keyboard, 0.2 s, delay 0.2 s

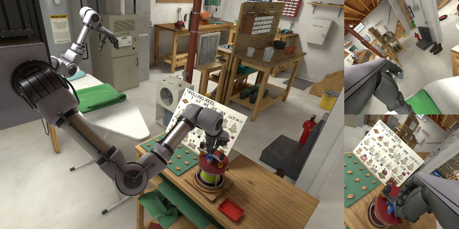R 208 595 741, 0 100 -1, 57 1 82, 21, tips 15 29 123, 22 64 125, 5 65 125, -11 40 60, -27 38 55. L -368 390 1426, 0 100 0, -73 0 -68, 96, tips 15 12 123, 26 -105 124, 5 -106 125, -16 -106 122, -40 -102 103. Base. Camera 805, 4 51 86, 100 -7 0

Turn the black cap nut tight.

R> q7 x7 thumb 0 4 0 index 0 -1 0 middle 0 -2 -1
